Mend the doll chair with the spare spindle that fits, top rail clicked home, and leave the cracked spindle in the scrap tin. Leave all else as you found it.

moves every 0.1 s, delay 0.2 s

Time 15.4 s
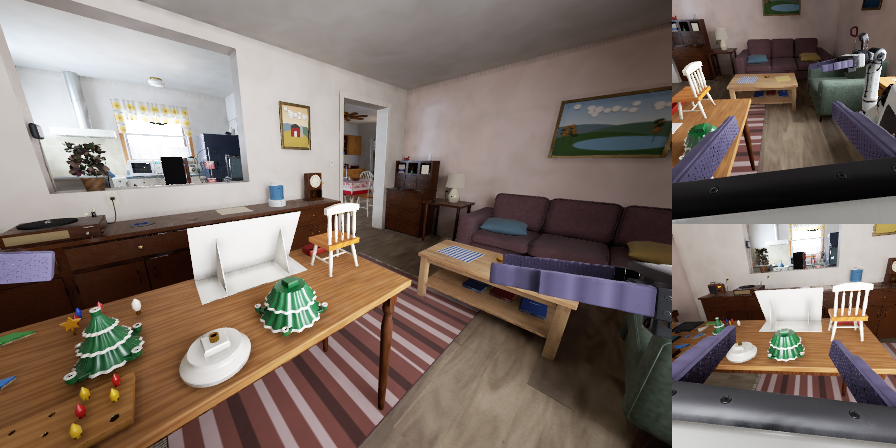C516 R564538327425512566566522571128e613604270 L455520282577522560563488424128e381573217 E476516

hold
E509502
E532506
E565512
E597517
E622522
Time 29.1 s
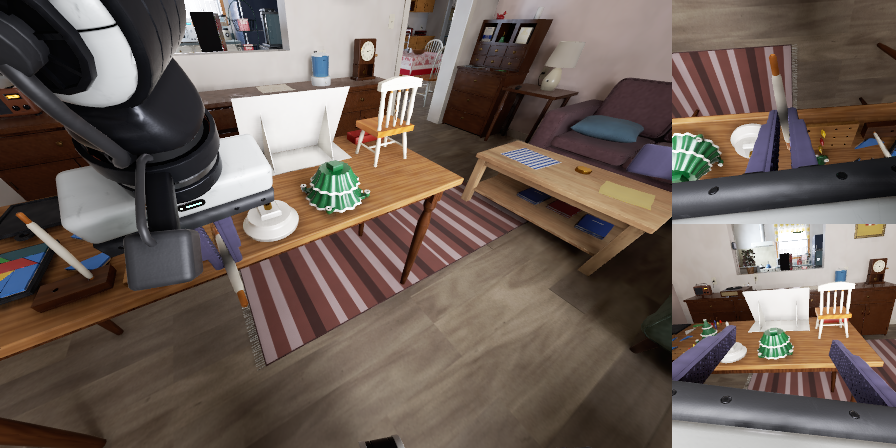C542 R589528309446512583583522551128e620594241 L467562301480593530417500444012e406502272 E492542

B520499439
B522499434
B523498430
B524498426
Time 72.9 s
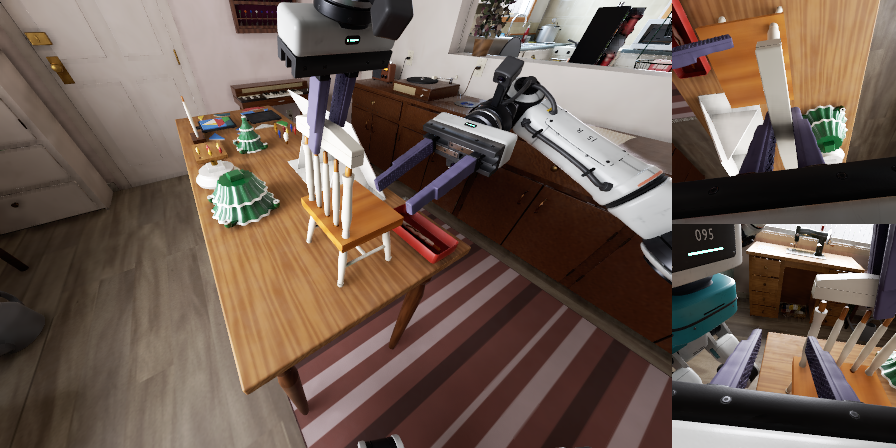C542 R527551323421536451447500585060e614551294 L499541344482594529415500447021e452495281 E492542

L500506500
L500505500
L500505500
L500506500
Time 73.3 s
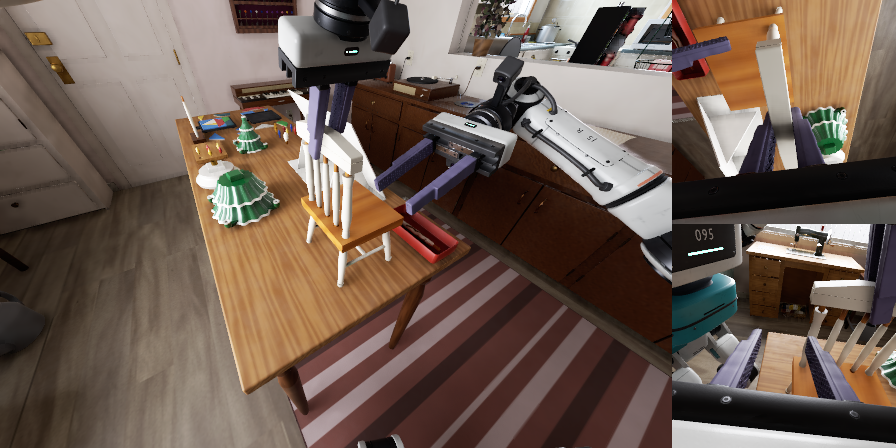C542 R527551323421536451447500585060e614551294 L499544344482594529415500447021e451496281 E492542

L500506500
L500505500
L500505500
L500507500
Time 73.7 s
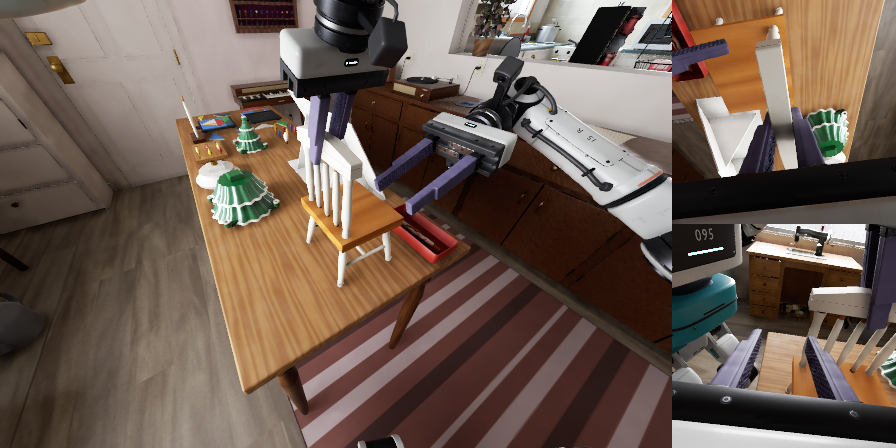C542 R527551323421536451447500585060e614551294 L499546344482594529415500447021e451497282 E492542

L500510500
L500512500
L500515500
L500516500
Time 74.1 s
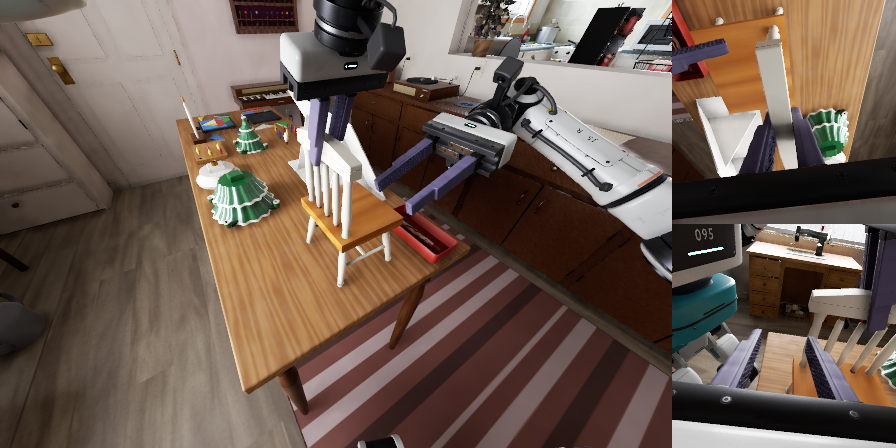C542 R527551323421536451447500585060e614551294 L499547344482594530415501447021e450497282 E492542

L500501501
L500499501
L500499500
hold
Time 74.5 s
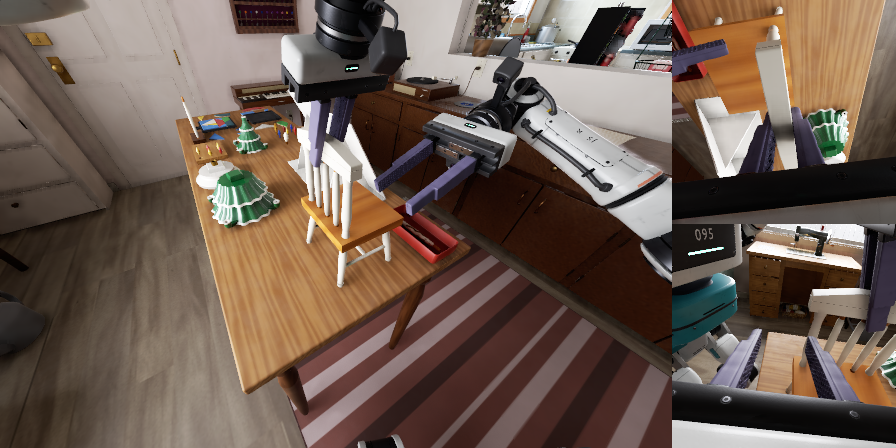C542 R527551323421536451447500585060e614551293 L499547344482594530415500447021e450497282 E492542

hold
hold
L500497499
L500496499
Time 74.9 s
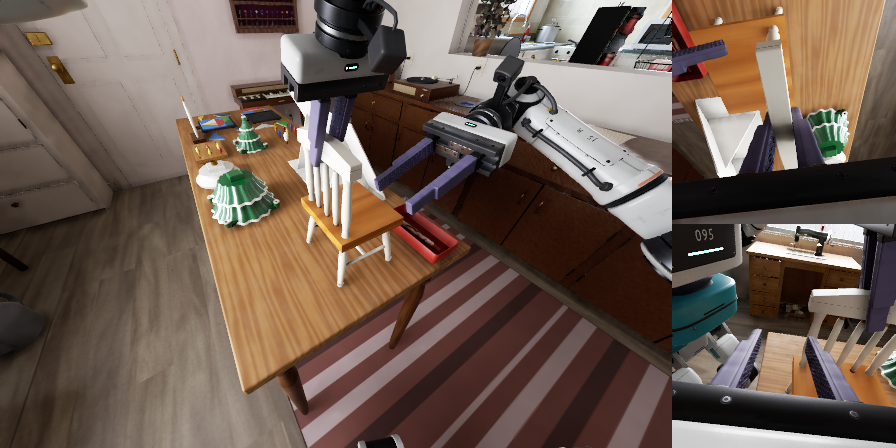C542 R527551323421536451447500585060e614551293 L499547344482594530415500447021e450497282 E492542

hold
L501496500
hold
hold
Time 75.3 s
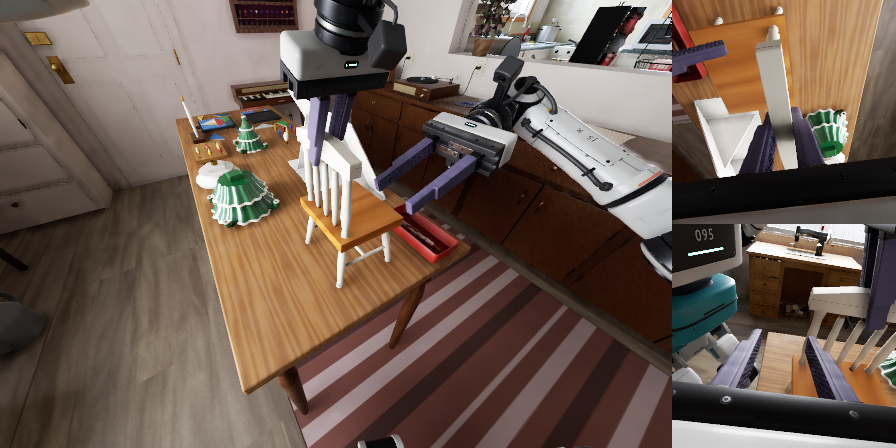C542 R527551323421536451447500585060e614551293 L499546344481594529415499447021e451497282 E492542

hold
L500499500
L500500500500500499527
hold
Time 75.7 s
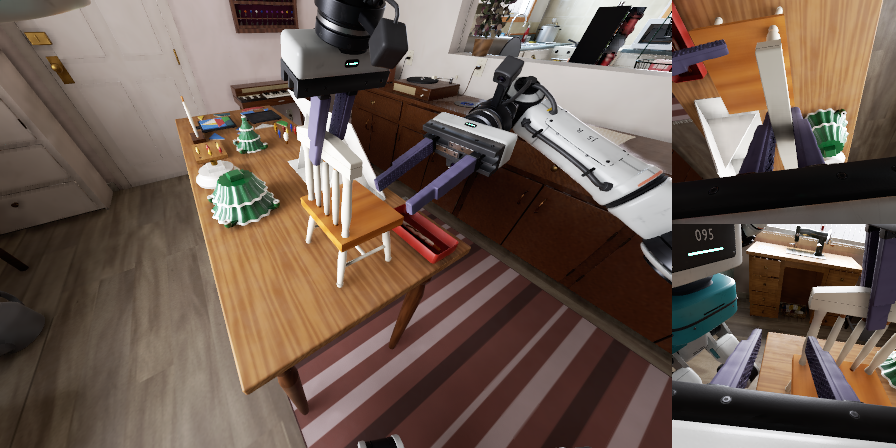C542 R527551323421536451447500585060e614551293 L499546344482594529415499447021e451497282 E492542

hold
hold
R501500498 L501499499
R504498489 L503489496
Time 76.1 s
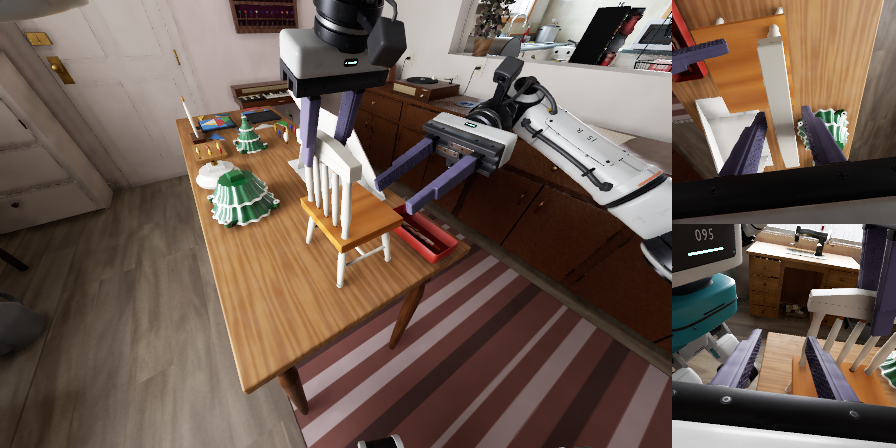C542 R527551323421536451447500585060e614551294 L499546344482594529415500447048e451497282 E492542

R507494479 L504478492
R511491468 L505469488
R513490463 L503465484
R512491468 L497467475
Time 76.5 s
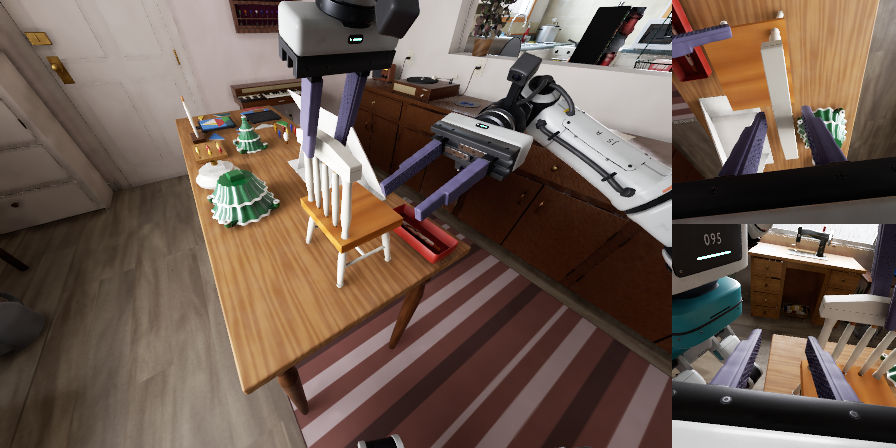C542 R529549316421536451448500585060e618551290 L500539342482594529415500447048e452495280 E492542

R508494478 L490471467e483474480
R503497489 L484475463e477469473
L483479462e476474472
R500500500 L486485469e481484480
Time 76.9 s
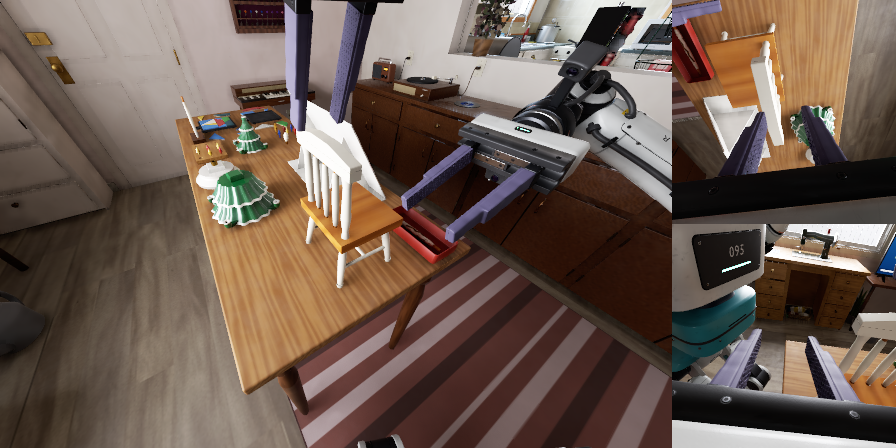C542 R533547304421537452448500585060e627550280 L498525330482594529415500448048e450486274 E492542

L491490479
L495495489
hold
hold
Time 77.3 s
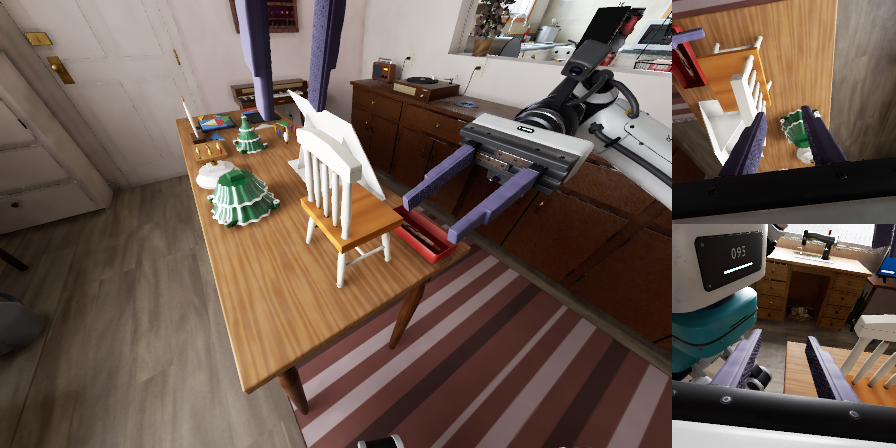C542 R533546304421536451447500585060e627550280 L493519318482594529415500448048e441478264 E492542

hold
hold
hold
hold
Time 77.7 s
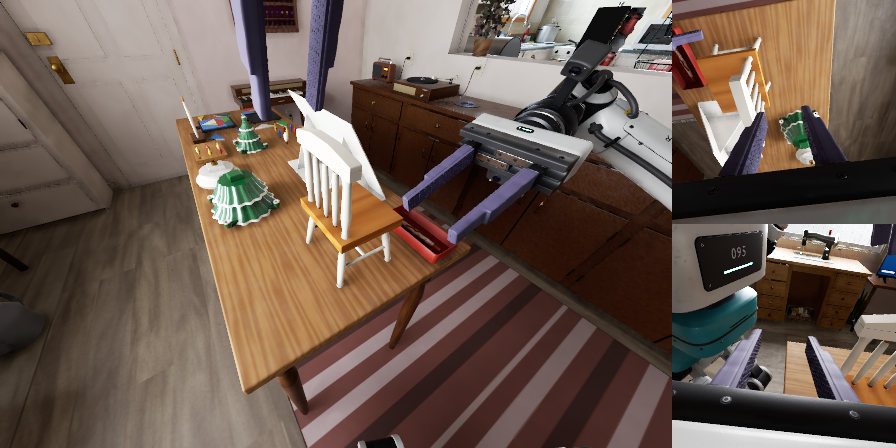C542 R533546304421536451447500585060e627550280 L492519317482594529415500447048e441478264 E492542

hold
hold
hold
hold
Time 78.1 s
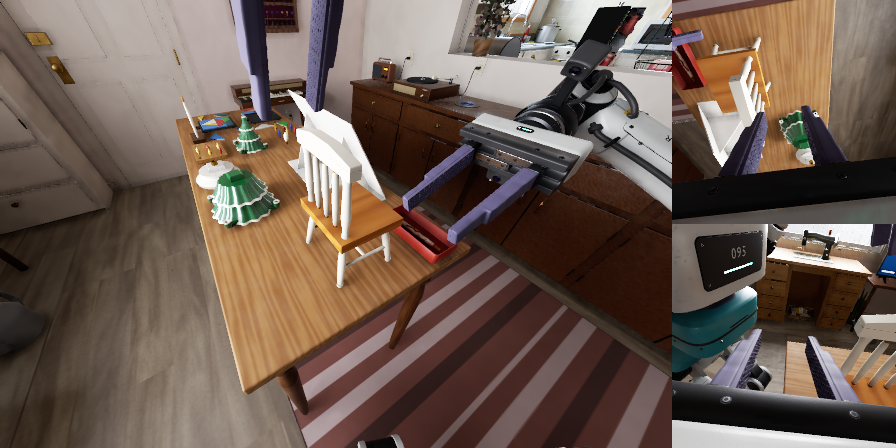C542 R533546304421536451447500585060e627550280 L492519317482594529415500447048e441478264 E492542

hold
hold
hold
hold
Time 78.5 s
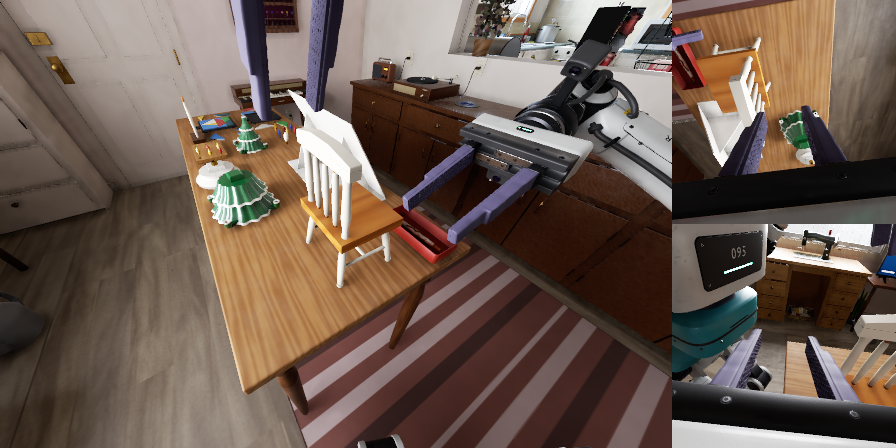C542 R533546304421536451447500585060e627550280 L492519317482594529415500447048e441478264 E492542

done
